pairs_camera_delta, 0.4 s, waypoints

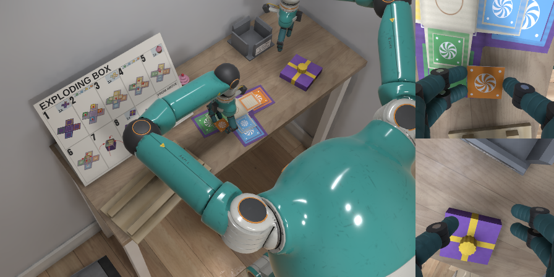R 258 -338 1537, 2 53 85, 33 -80 49, 57, tips 0 -38 145, 12 37 146, -12 37 146. L 46 -48 1418, -2 51 86, 59 70 -41, 38, tips 0 29 146, 12 -27 147, -12 -27 146. Base. Camera 2021, 0 -52 -85

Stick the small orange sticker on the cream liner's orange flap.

R: position x=+0 y=+0 z=+0 grip=+1 thumb thumb_x=+0 thumb_y=+0 thumb_z=+0 index index_x=+0 index_y=+0 index_z=+0 middle middle_x=+0 middle_y=+0 middle_z=+0 | L: position x=+72 y=-79 z=+51 rotation rx=+0.3 ry=+2.4 rz=+3.0 grip=-2 thumb thumb_x=+0 thumb_y=-1 thumb_z=+0 index index_x=+0 index_y=+1 index_z=-1 middle middle_x=+0 middle_y=+1 middle_z=+0 | base forward=+0 left=+0 turn_left=+0.0
